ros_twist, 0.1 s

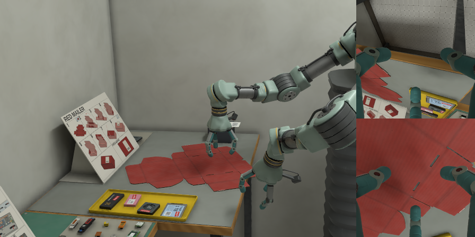R 594 -97 875, 3 -6 -100, -43 90 -7, 78, tips 0 -47 146, 41 23 147, -41 23 147. L 426 221 844, 31 -32 -89, -38 82 -43, 78, tips 0 47 147, 41 -23 147, -41 -24 147. Base. Camera 335 1650 1520, 22 -93 -28, -97 -22 -5

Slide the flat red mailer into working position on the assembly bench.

right_twist: {linear: {x: 0.000, y: -0.002, z: -0.049}, angular: {x: 0.00, y: 0.00, z: 0.00}}
right_gripper: {position: 0.078}
right_thumb: {thumb_x: 0.000, thumb_y: 0.000, thumb_z: 0.000}
right_index: {index_x: 0.000, index_y: 0.000, index_z: 0.000}
right_middle: {middle_x: 0.000, middle_y: 0.000, middle_z: 0.000}
left_twist: {linear: {x: 0.000, y: 0.000, z: 0.000}, angular: {x: 0.00, y: 0.00, z: 0.00}}
left_gripper: {position: 0.078}
left_thumb: {thumb_x: 0.000, thumb_y: 0.000, thumb_z: 0.000}
left_index: {index_x: 0.000, index_y: 0.000, index_z: 0.000}
left_middle: {middle_x: 0.000, middle_y: 0.000, middle_z: 0.000}
cmd_vel: {linear: {x: 0.000, y: 0.000}, angular: {z: 0.00}}
